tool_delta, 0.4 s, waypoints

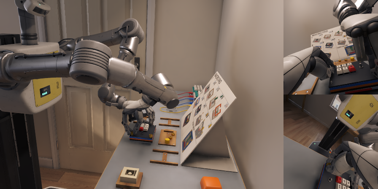R -29 434 869, 0 100 -1, -95 1 30, 6, tips 17 39 134, 25 62 136, 7 60 135, -11 46 60. L 39 445 973, 51 77 -39, -85 53 -6, 0, tips 19 -52 129, 25 -62 135, 7 -64 135, -11 -45 64. Base. Camera 481, 1 30 95, 100 -2 0

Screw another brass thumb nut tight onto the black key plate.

R503498501499500601494t501522492i497483493m500492496r500500501 L498504506498500500500t497508503i499503499m500504499r500500500 B500500500
